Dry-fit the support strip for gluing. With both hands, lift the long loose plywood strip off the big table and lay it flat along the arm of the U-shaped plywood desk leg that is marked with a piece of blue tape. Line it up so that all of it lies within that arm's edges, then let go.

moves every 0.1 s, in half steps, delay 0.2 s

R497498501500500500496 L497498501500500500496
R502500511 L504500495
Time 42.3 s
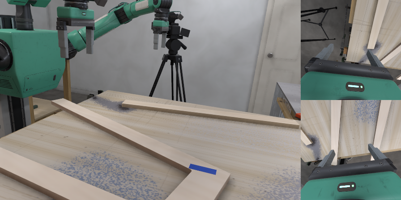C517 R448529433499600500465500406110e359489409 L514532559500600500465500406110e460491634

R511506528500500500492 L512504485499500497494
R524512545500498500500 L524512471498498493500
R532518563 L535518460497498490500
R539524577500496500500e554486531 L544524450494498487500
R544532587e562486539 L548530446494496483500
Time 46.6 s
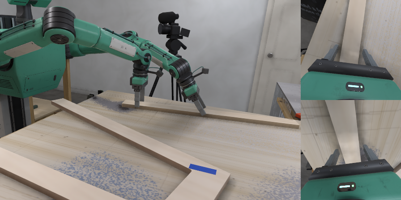C517 R492595519500600500479500402079e424508461 L565593503556582488479500402080e474528579

L497500501
hold
R497498501500500500460 L496498500500500500460
hold
hold
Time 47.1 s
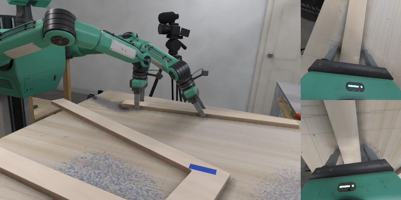C517 R492597519500600500479500402079e425510461 L565595503556582488479500402080e474529578

L497496501
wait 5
L497494501
hold
hold
hold
R496484500 L496480500
R496468500 L496464500
R494450500 L492446499e496480494
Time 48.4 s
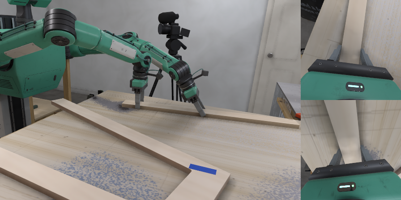C517 R492597519500600500479500402060e425510461 L565595503556582488479500402060e474529579

R485442499 L482434496499502497500e494466498
R463442497500506500500 L458434482499506497500e493458506
R438452494500510500500 L430448469501510498500e492456510
R421468489500512500500 L410464460500512500500e490456509
R412484488500514500500 L402480454500514500500e490464503
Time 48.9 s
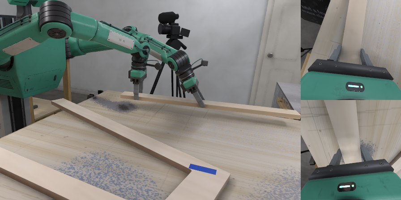C517 R489585518500600499477499403060e421502459 L562583501556582487477500403060e473520581

R412494488502514501500 L398490453500516500500e491470496
R412500488501514503500 L398496453500516500500e489474489
R412502488499514502500 L398498453500516500500e489480489
R414504489499514502500 L397498455500516500500e487480482
R414504489500514500500 L397500455500514500500e487484478
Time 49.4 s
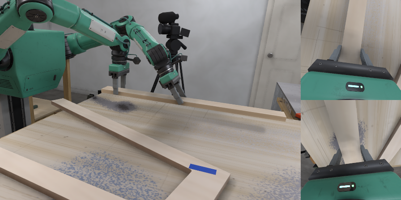C517 R467580515500600500464500407060e410491449 L537578489554582480465500406060e470508582

R415504487500514500500 L397500455502514501500e486488474
R418506486499514502500 L397500455502514501500e484488468
R420506487499514502500 L397500455499514502500e483488466
R420506487499514502500e465478485 L399502456499514502500e482490463
R421506487500512500500e465478485 L399500456502514501500e481492461
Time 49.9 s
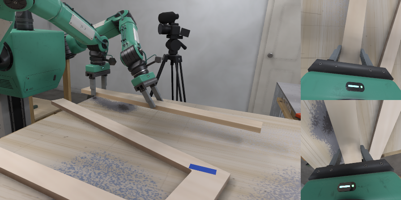C517 R444582512500600500451500413060e399483442 L510580476551581472452500412060e466502577

R422506486500512500500e466482483 L397500455502514501500e480494458
R424506486499512502500e468484484 L399502456500514500500e478496457
R432510487499512502500 L410506462500512500500e479500460
R442512489500510500500 L422508468500510500500e480502462
R453514493500508500500 L438510477500508500500e484504468
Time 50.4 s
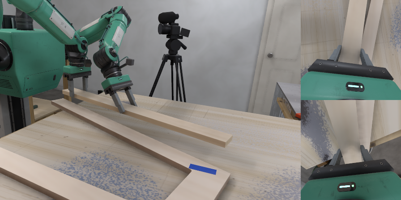C517 R423583507500600500439500421060e389476438 L483581462546582465440500420060e460499567

R466514494499506502500 L453510482500506500500e488506474
R479514499 L469510491e494508481
R489514500 L484510498500502500500e500510489
R495510502 L493504502e500506494
Le500504496
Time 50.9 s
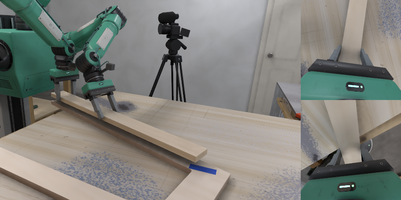C517 R412587504500600500433500425060e385474437 L468585455543582462434500425060e456500560

hold
hold
hold
hold
R502500507 L500494506
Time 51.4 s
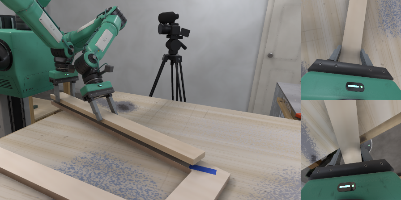C517 R411588504500600500433500426060e385474438 L468586455543582462434500425060e456500559

hold
hold
hold
hold
R497506503 L497502503
R497510503 L497510503502498501500
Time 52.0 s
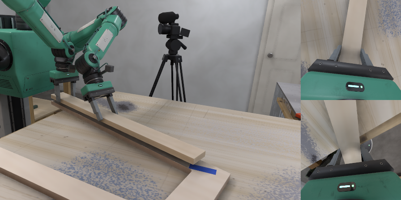C517 R412589505500600500433500426060e386474438 L468586455543582462434500425060e456500559

R497512503 L497512503
R499510504500498500500 L499508504
R499508504 L499504504
R499506504 L497502503
hold
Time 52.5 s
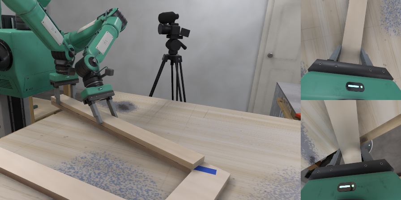C517 R411591505499600500433500426060e388475439 L468590455543582463434500425060e457502558

hold
R499498502500500500500 L499494504500500500500
hold
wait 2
R497498503500500500522 L497498503500500500522
hold
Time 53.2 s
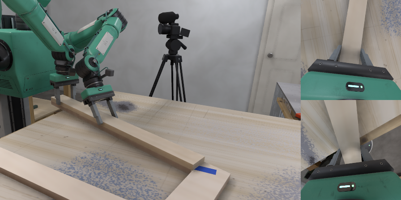C517 R411592505499600500433500426060e388475439 L468590455543582462434500425060e457503558

hold
hold
hold
hold
hold
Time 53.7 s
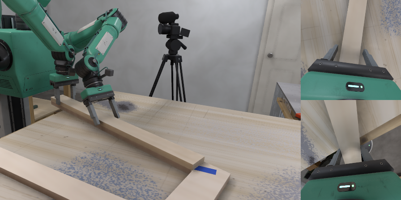C517 R411592505499600500433499425060e388475439 L468590455543582462434500425082e457503558

hold
R499498502500500500505 L499498502500500500505
R499490502 L499488504
R499476504500498500511 L499474504500500500514
R497454501 L500454506
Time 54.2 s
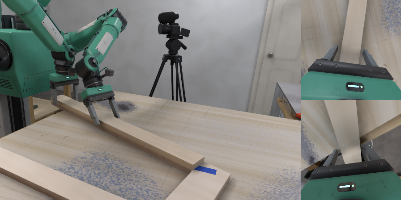C517 R411592505499600500433500425087e388475439 L468590455543582463434500425085e457503558

R495434496 L501434509e497472520
R492420486 L504418519e495460530
R487412478 L506410528e499458542
R484418468 L512418537e502464550
R484434464500500500503 L515432540
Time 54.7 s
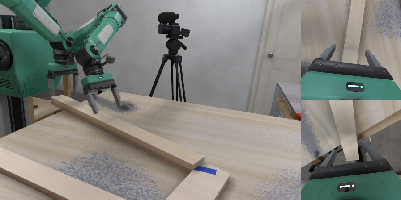C517 R411578503499600500434500425098e377473432 L468577457543582463434500425099e456496563

R485456466 L516454538
R488472474 L512472530
R493486485 L506486519
R497494497
L499498504
